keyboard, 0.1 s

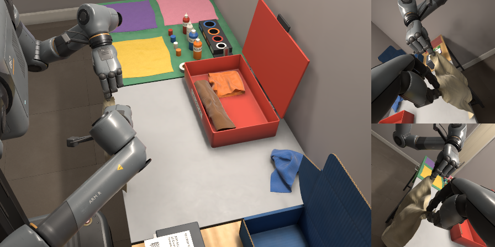R -172 753 685, -1 98 21, -7 -21 97, 0, tips 15 39 123, 24 54 125, 6 45 63, -14 43 56. L -212 755 841, 9 98 -20, -40 22 89, 0, tips 17 -39 122, 24 -54 123, 6 -45 63, -14 -43 56. Base. Camera 971, 0 72 69, 100 -1 0

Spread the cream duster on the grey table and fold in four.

R> a6 f8 s1 k1 L> a6 f8 s2 i1
